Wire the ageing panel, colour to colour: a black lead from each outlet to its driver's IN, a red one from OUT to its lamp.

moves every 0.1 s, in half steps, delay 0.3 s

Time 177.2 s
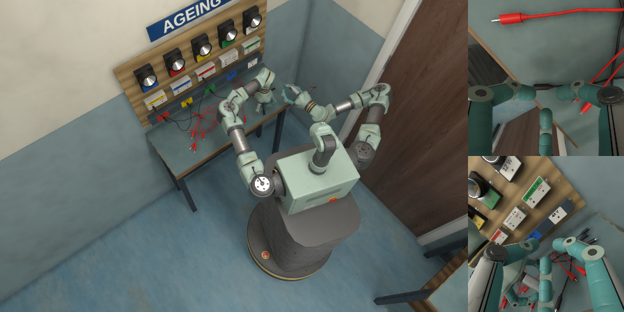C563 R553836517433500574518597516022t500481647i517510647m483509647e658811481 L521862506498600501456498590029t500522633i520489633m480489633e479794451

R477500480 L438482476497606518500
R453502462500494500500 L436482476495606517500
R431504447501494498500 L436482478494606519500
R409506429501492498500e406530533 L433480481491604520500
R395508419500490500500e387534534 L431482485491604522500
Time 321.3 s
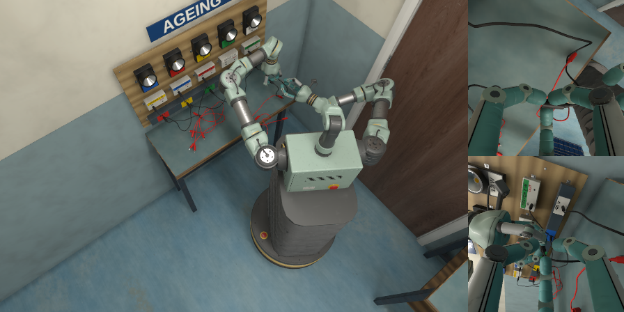C563 R552836523423500564484597481022t500481647i516509646m484509646e663812489 L532838531499600500600501503009t500512632i509497631m486493633e484779480

hold
hold
hold
hold
R499498497 L499498496
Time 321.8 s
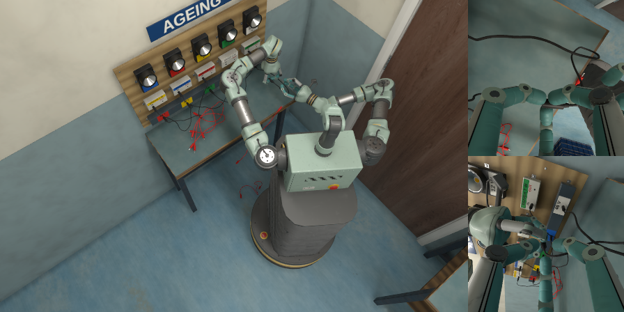C563 R552836523423500564484597481022t500481647i516509646m484509646e663812489 L532838532500600500600500500009t500512632i510497631m486493633e484779480

hold
hold
L499498497
hold
hold
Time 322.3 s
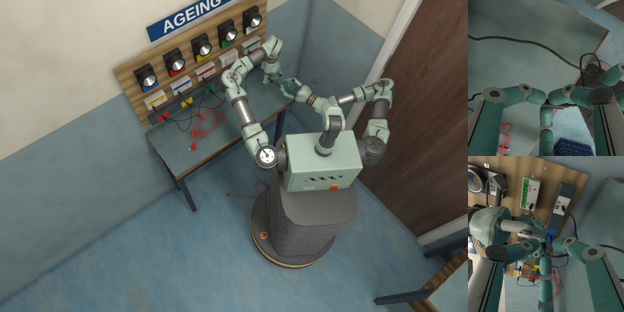C563 R552836523423500564484597481022t500481647i516509646m484509646e663812489 L532838532500600500600500500009t500512632i510497631m486493633e484779480

hold
R494496494500498500500
R487496489e487494507
R478496483500494500500
R474498477500494500500
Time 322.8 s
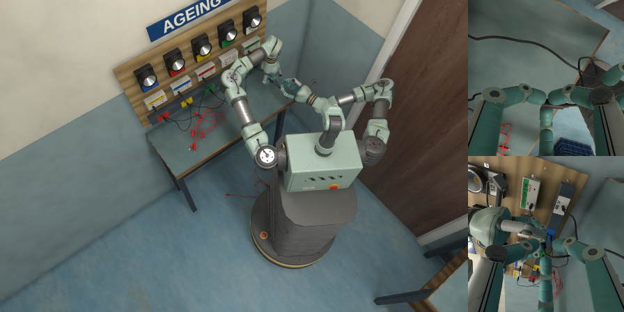C563 R552836523423500564484597481022t500481647i516509646m484509646e663812489 L532838532500600500600500500009t500512632i510497631m486493633e484779479

R474498477500494500500
R477498480
R487496488500496500500
hold
hold
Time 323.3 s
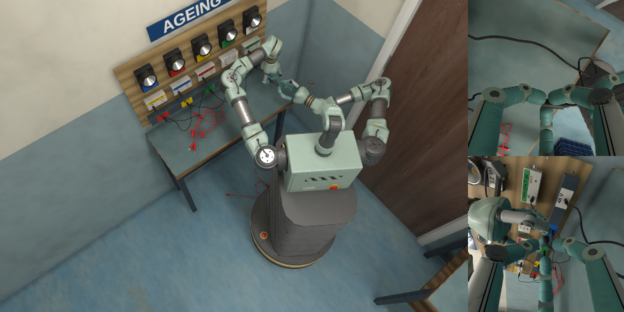C563 R547836520421500561485597480022t500481647i516509646m484509646e659812491 L532838532500600500600500500009t500512632i510497631m486493633e484779479

hold
B499500501
B497498511
B492495528
B487493545
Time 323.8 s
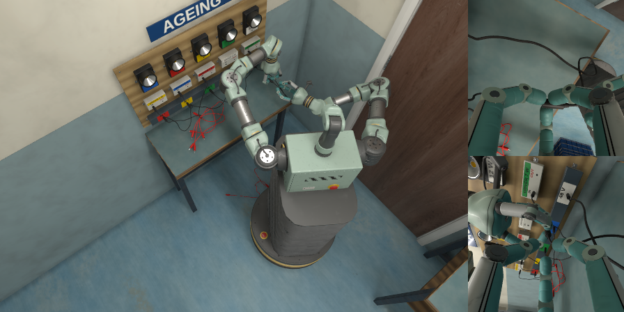C563 R546836519420500560485597480022t500481647i516509646m484509646e658812491 L532838532500600500600500500009t500512632i510497631m486493633e484779479

B485492550
B487493542
R499498497 B492496524
hold
R500502506500500500500 L503502505497502501500
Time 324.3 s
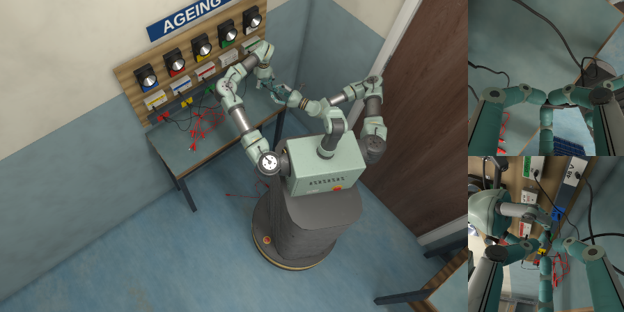C563 R534836509413500550488597479022t500481647i516509646m484509646e648812496 L519838520500600500599500512009t500512632i510497631m486493633e476779461

hold
hold
hold
hold
R501496496
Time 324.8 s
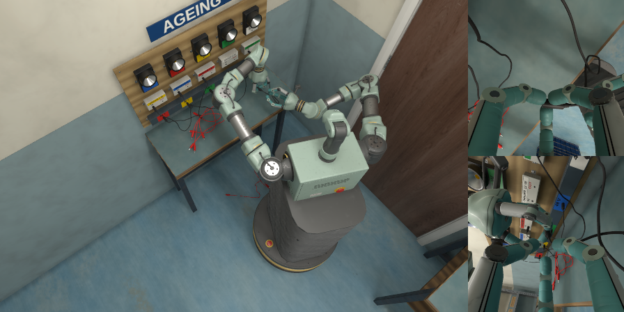C563 R532836508412500548488597478022t500481647i516509646m484509646e647812496 L516838519500600499599500514009t500512632i510497631m486493633e477779460

hold
hold
hold
hold
R492500506506502502500
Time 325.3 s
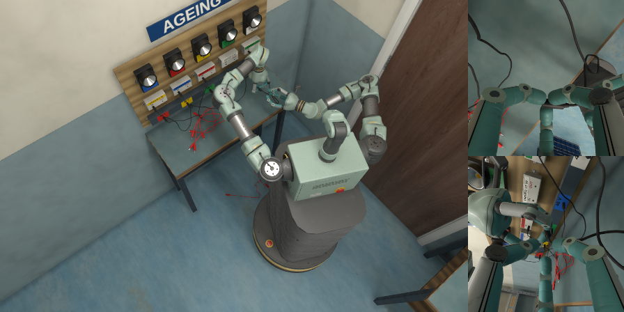C563 R532836508412500548488597479022t500481647i516509646m484509646e647812496 L516838518500600500599500514009t500512632i510497631m486493633e477779460

R483502515511504506500
R469502524511504506500
R463498524
R460496521
R461496517t500505499i497498500m503499500
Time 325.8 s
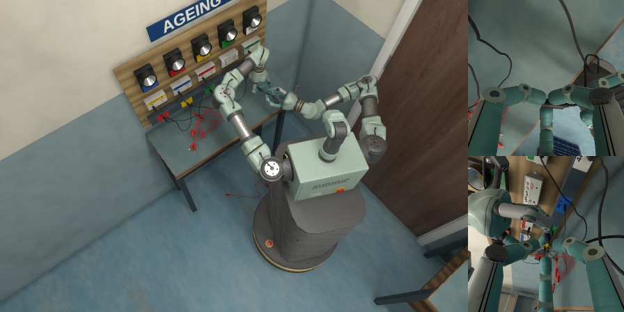C563 R529836510413496549486598483022t500481647i516509646m484509646e645815496 L516838518500600500599500514009t500512632i510497631m486493633e477779460

R467498513t500506499i496498500m504498500
R474500509t500505500i496498500
Rt500504500i496498500m504498500
Rt500504500i496498500m504498500
Rt500504500i496498500m504498500
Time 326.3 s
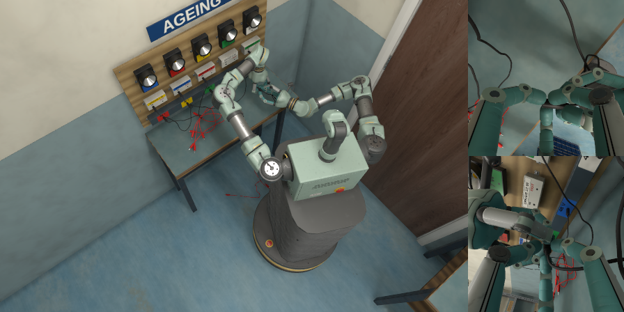C563 R522836514413495549485598484014t500486646i513508646m487508646e637815497 L516838518500600500599500514009t500512632i510497631m486493633e476779460

Rt500499500i499500500m502499500
Rt500503498i495497497m504498497
Rt500507496i491495495m508495495 Lt500498498i495501497m507505496
Rt500507497i492495496m507496496 Li495500498m506504497
Ri493495496 Lm507504496
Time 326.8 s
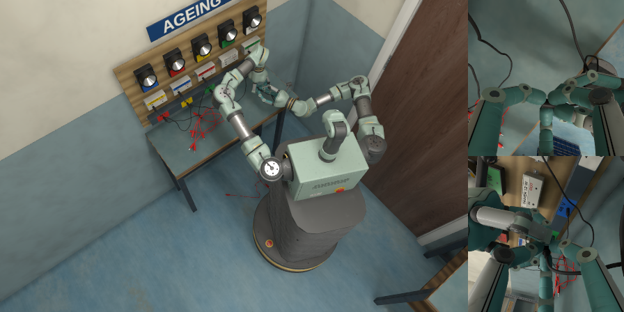C563 R521837514413495550485598484009t500488647i511507647m489506647e637816497 L516838518500600500599500514009t500512632i510497631m486492633e476779460

Li496500498
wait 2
Lt500499499i498500499m504502498
Rt500506497i492494495m507496496 Lt500500501i499500500m501500500
Lt500502500i501499500m499499500
Rm507495496 Lt500503500i503498500m498499500
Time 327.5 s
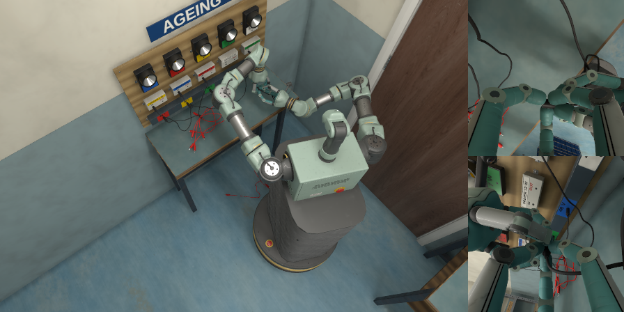C563 R521837514413495550485598484008t500489646i511507647m490506646e637816497 L516838518500600500599500514009t500512631i509497631m486493633e476779460

Rt500507497i491494495m508495496 Lt500505500i504498500m497498500
Lt500509501i509494500m494496499
Lt500511501i508494501m494496499
Rm509495495 Lt500510501m497498499
Ri490494495 Lt500507501m500500499
